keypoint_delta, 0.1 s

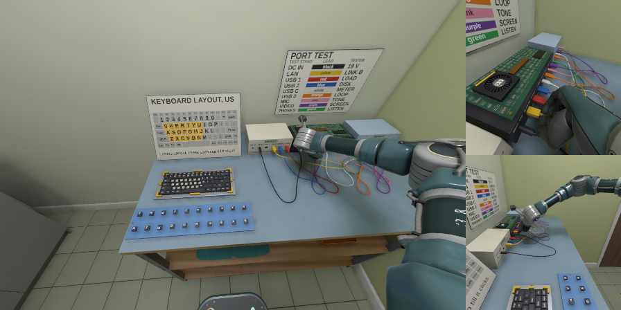R 355 531 551, -6 88 47, 100 3 7, 0, tips 18 37 107, 19 56 107, 6 43 74, -10 40 66, -22 39 59. Base. Head -4 45. Camera 571, 0 71 70, 100 0 0

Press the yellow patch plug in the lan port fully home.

R497500502504500500504500500t500500500i499500500m500500500r500500501l500500499 B500500500
